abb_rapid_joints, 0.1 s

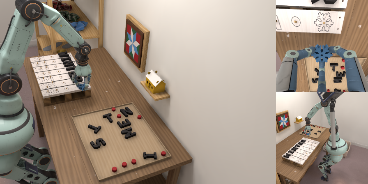R joints -7 9 123 -2 38 37, 363 43 134, 1 -1 -100, 88 -48 1, 40, tips 0 -28 146, 24 14 146, -24 14 146. Torso joints 246. Base. Camera -41 -1250 1077, 42 70 -58, 88 -46 9
MoveAbsJ [-6.8,9.1,123.5,-2.3,38.1,37.4], vmax, fine, tool0;
g_MoveTo 40.1;
Set_thumb [0.0,-28.4,146.2];
Set_index [24.2,13.7,146.4];
Set_middle [-24.3,13.7,146.3];
Set_torso [246.2];
Set_base [0.0,0.0,0.0];

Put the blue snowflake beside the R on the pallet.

MoveAbsJ [-14.0,10.9,121.1,-2.9,39.1,46.2], vmax, fine, tool0;
g_MoveTo 25.5;
Set_thumb [0.0,-20.1,143.3];
Set_index [13.1,7.4,141.7];
Set_middle [-13.2,7.4,141.6];
